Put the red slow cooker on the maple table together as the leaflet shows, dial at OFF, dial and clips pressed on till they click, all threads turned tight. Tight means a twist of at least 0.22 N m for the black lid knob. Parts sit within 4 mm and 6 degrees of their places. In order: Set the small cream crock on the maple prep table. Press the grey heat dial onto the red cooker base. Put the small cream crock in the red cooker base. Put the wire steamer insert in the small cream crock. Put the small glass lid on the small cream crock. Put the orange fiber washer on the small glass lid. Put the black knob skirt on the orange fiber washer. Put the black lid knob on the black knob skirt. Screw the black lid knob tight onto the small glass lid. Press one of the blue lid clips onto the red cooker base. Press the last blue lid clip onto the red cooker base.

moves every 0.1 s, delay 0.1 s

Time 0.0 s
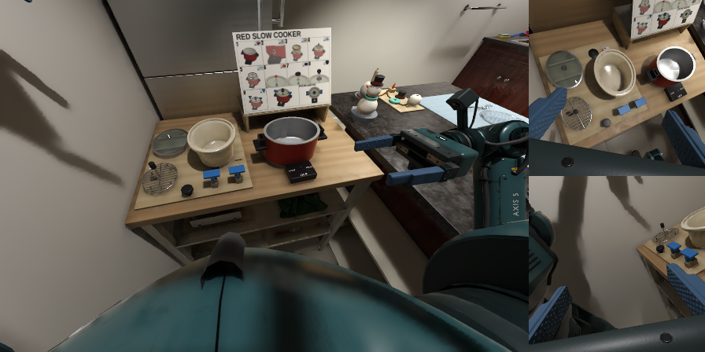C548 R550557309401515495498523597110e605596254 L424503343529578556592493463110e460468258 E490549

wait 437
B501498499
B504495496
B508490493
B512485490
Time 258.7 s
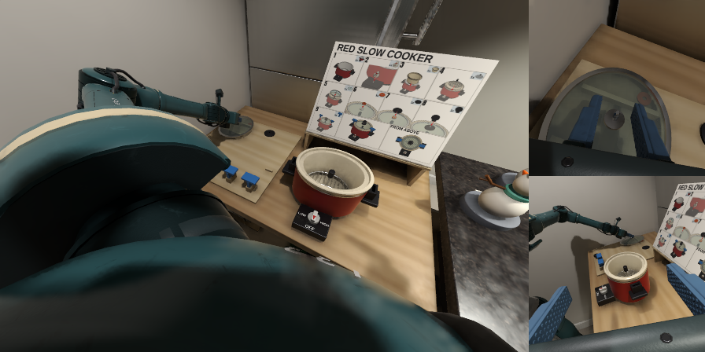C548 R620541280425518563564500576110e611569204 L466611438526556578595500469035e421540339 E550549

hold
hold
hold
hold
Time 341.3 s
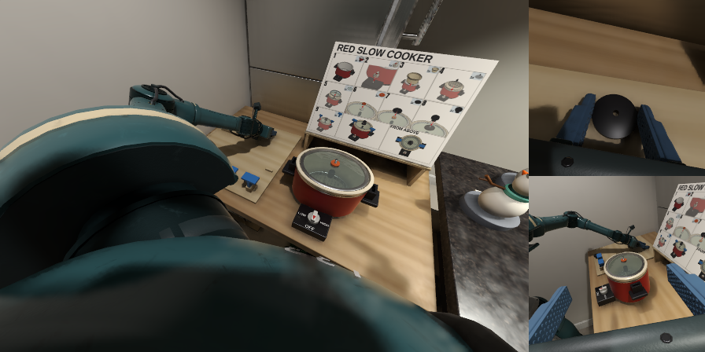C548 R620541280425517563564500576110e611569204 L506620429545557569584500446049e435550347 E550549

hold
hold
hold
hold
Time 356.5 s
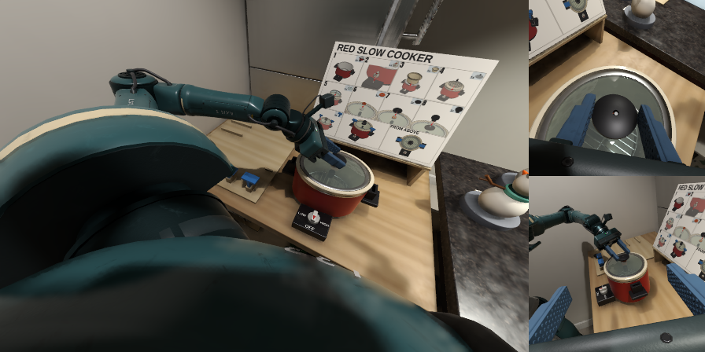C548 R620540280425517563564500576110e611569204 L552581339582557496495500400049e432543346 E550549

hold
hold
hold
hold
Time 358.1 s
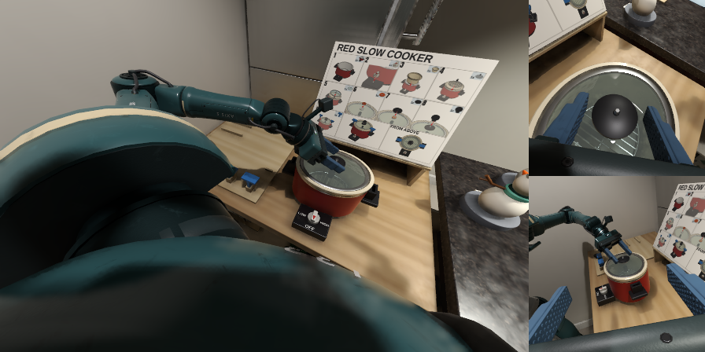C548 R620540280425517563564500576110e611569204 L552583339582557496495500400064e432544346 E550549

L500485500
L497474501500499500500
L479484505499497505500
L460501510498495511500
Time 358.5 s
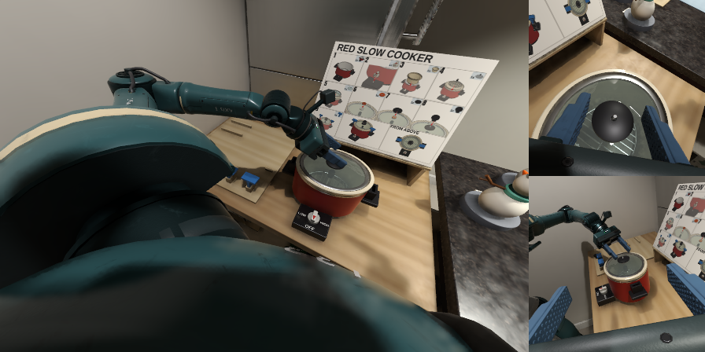C548 R620541280425517563564500576110e611569204 L550576340581558496496500400060e429541344 E550549

L450513512497493514500
L448518512497493514500
L447520512497493514500e470488476
L446521512497493515500
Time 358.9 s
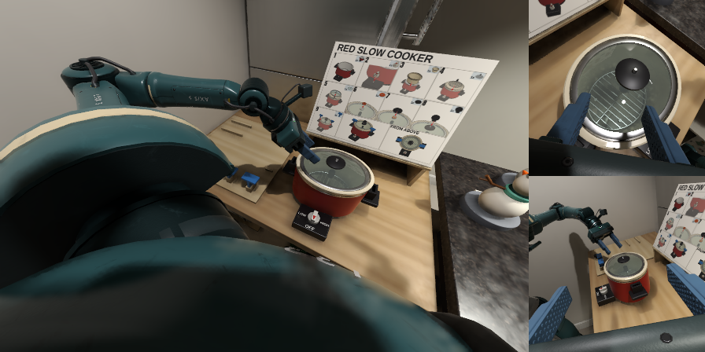C548 R620540280425517563564500577110e611569204 L529582345568573501506496400060e415534334 E550549

L447520512497493515500
L446520512497493515500
L447519512497493514500
L447519512497493514500
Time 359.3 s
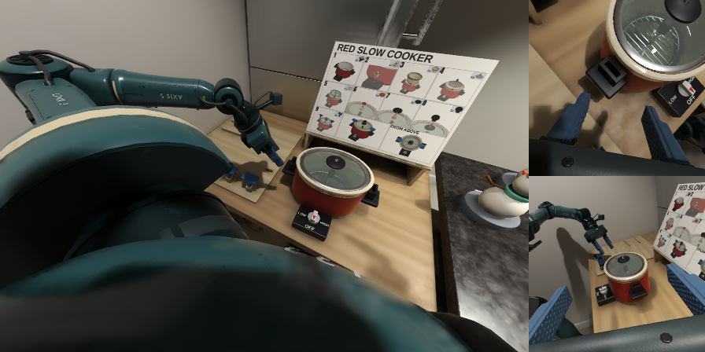C548 R620540280425517563564500577110e611569204 L505590350551586504518494402060e406529323 E550549

L447519512497493515500
L446519512497493515500e491491484
L446519511497493515500e491492485
L446518511497493514500e496491489
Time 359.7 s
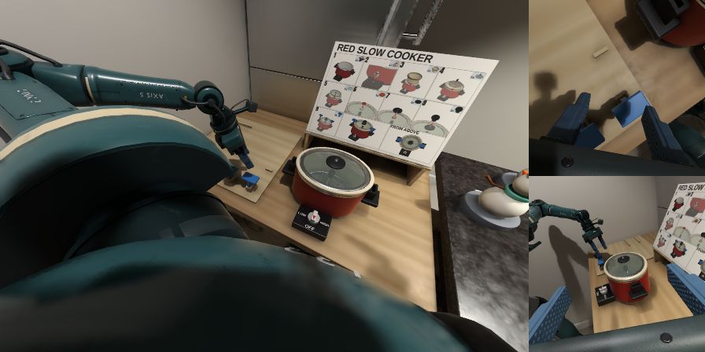C548 R620540280425517563564500576110e611569204 L482599355531595504530494405060e402524316 E550549

L446518511497493515500e497491492
L447518511497493515500
L448517511498493514500
L452516510498494513500
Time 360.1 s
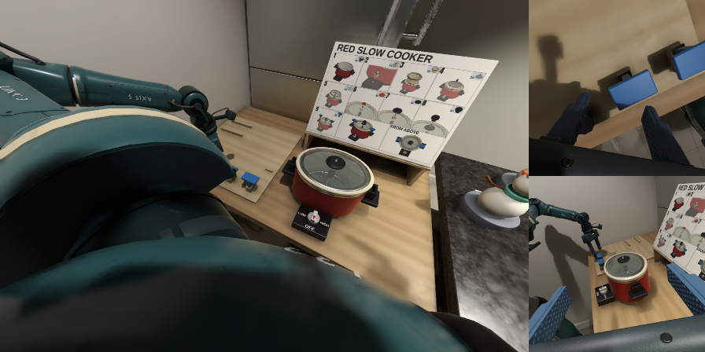C548 R620541280425517563564500576110e611569204 L458607359510600501541497409060e401521313 E550549

L470509506499496508500
hold
L500500500500500501500
hold
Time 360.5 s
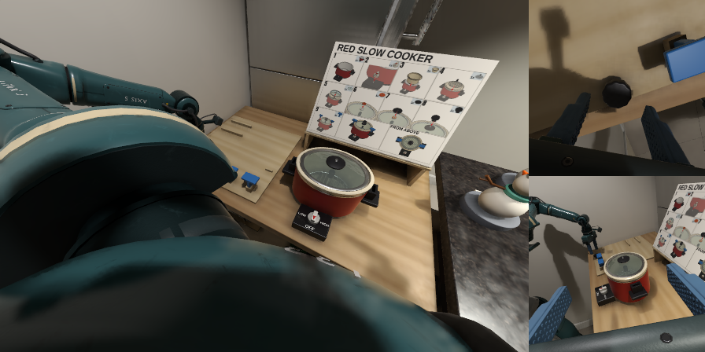C548 R620541280425517563564500576110e611569204 L447610361500600500545500411060e401520313 E550549

hold
hold
hold
L500500500
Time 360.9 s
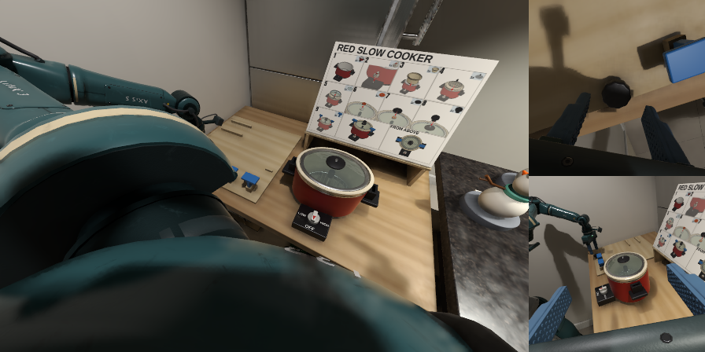C548 R620541280425517563564500576110e611569204 L448610361500600500545500411060e401520314 E550549

hold
hold
hold
hold
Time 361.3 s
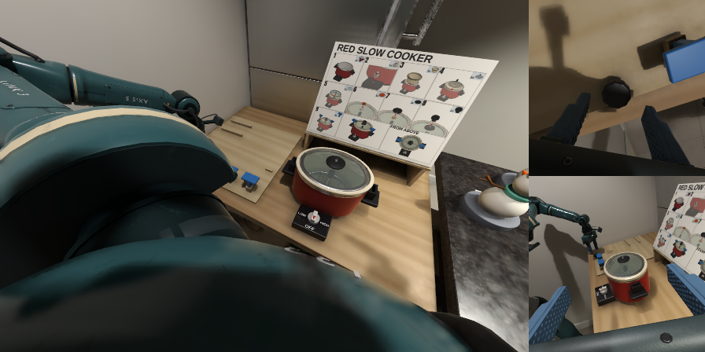C548 R620541280425517563564500576110e611569204 L448610361500600500545500411060e401520314 E550549

hold
hold
hold
hold
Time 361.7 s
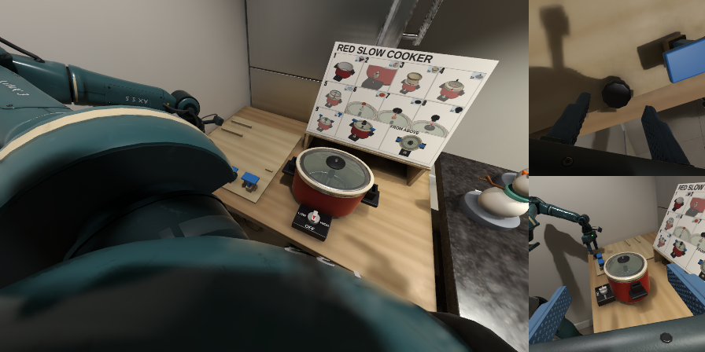C548 R620541280425517563564500576110e611569204 L448610361500600500545500411060e401520314 E550549

hold
hold
hold
hold
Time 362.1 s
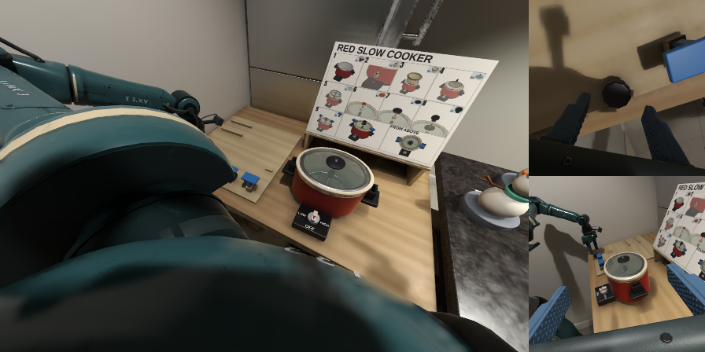C548 R620541280425517563564500576110e611569204 L448610361500600500545500411060e401520313 E550549

hold
hold
hold
hold
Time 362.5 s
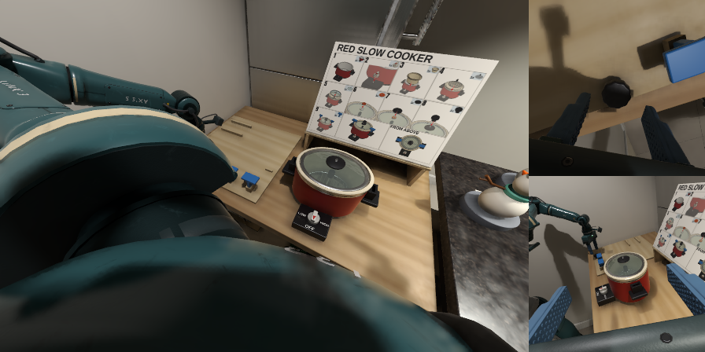C548 R620541280425517563564500576110e611569204 L448610361500600500545500411060e401520313 E550549

hold
hold
hold
hold
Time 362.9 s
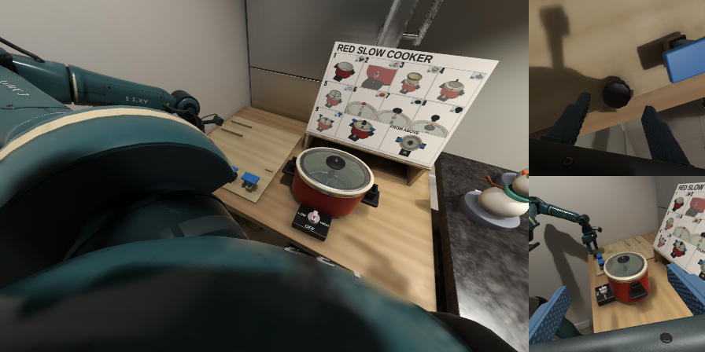C548 R620541280425517563564500576110e611569204 L448610361500600500545500411060e401520313 E550549

hold
hold
hold
hold
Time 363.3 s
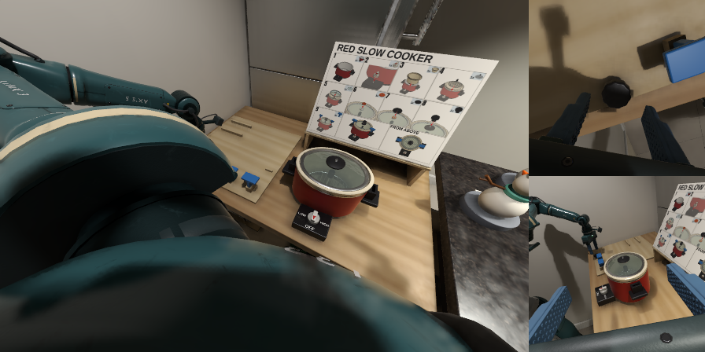C548 R620541280425517563564500576110e611569204 L448610361500600500545500411060e401520313 E550549

hold
hold
hold
hold
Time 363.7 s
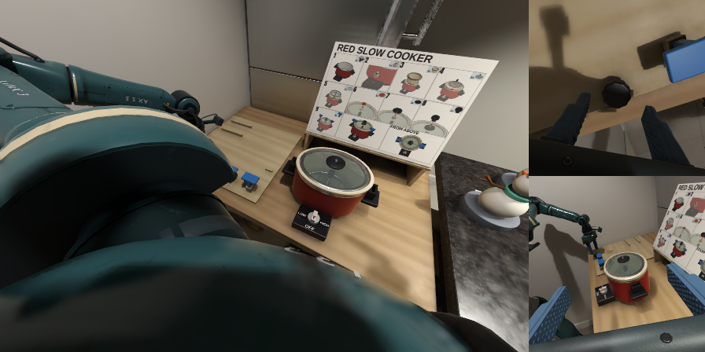C548 R620541280425517563564500576110e611569204 L448610361500600500545500411060e401520314 E550549

hold
hold
hold
hold
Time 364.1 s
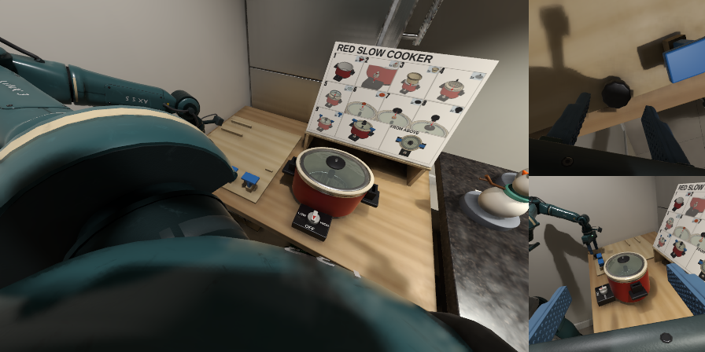C548 R620541280425517563564500576110e611569204 L448610361500600500545500411060e401520314 E550549

hold
hold
hold
hold
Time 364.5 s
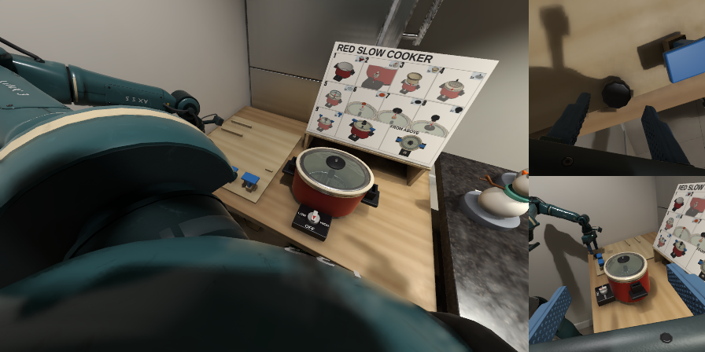C548 R620541280425517563564500576110e611569204 L448610361500600500545500411060e401520314 E550549

hold
hold
hold
hold
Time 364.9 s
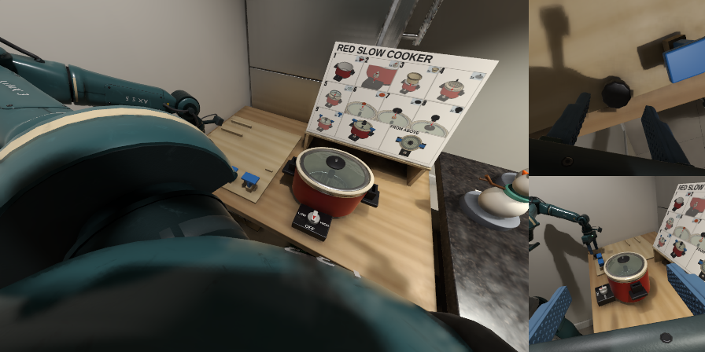C548 R620541280425517563564500576110e611569204 L448610361500600500545500411060e401520313 E550549

hold
hold
hold
hold
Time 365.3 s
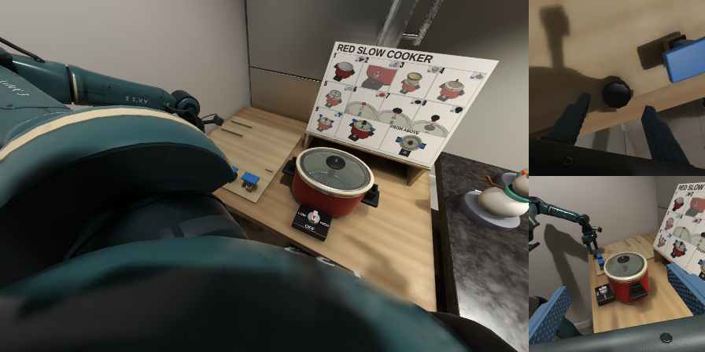C548 R620541280425517563564500576110e611569204 L448610361500600500545500411060e401520313 E550549

hold
hold
hold
hold
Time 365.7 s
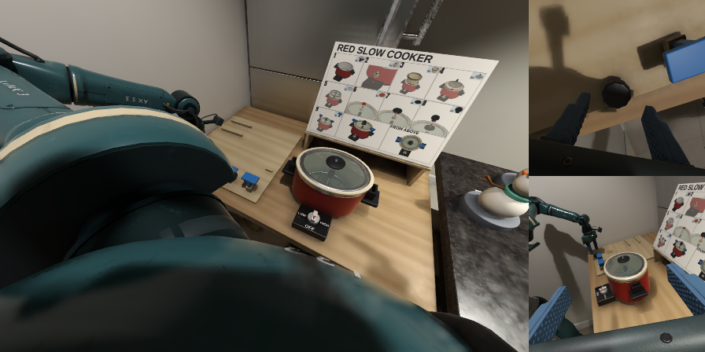C548 R620541280425517563564500576110e611569204 L448610361500600500545500411060e401520313 E550549

hold
hold
hold
hold
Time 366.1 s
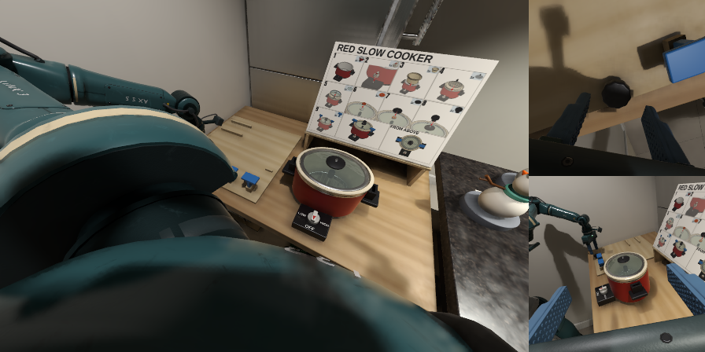C548 R620541280425517563564500576110e611569204 L448610361500600500545500411060e401520313 E550549

L500509500
L500517501500499500500
L500519501
L500516501
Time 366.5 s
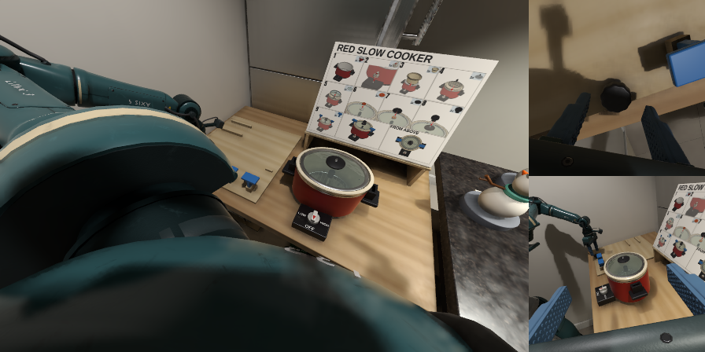C548 R620541280425517563564500576110e611569204 L448615362500600500546500411060e403521316 E550549

L500513500
L500512499
L500507500
hold
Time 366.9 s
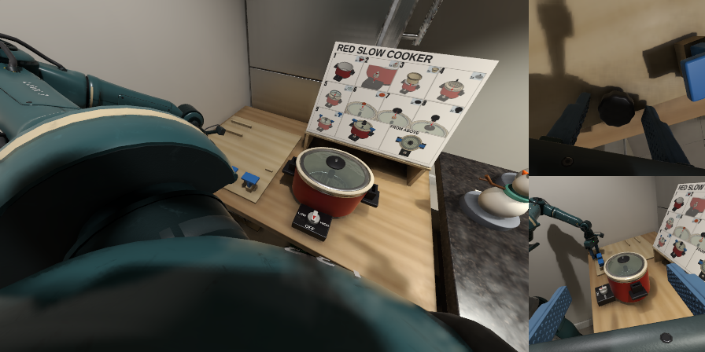C548 R620541280425518563564500576110e611569204 L448620361500600500546500411060e404522319 E550549

L500500500
hold
L500500500500500500464
hold
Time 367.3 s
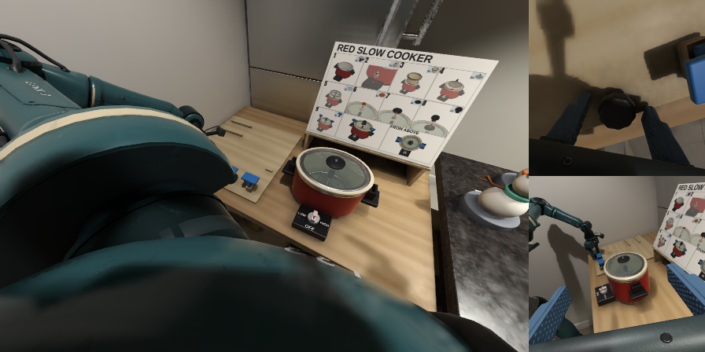C548 R620541280425517563564500576110e611569204 L448621361500600500546500411060e404522319 E550549

hold
hold
hold
hold
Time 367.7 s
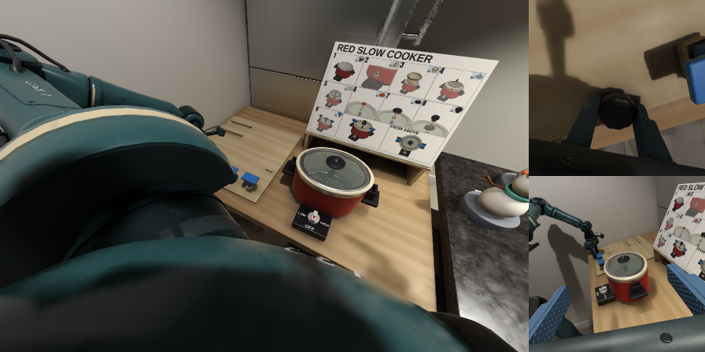C548 R620541280425517563564500576110e611569204 L448621361500600500546500411036e404522319 E550549

hold
hold
L501486500500499500500e495500492
L503470500500497500500
L506458499500492500500
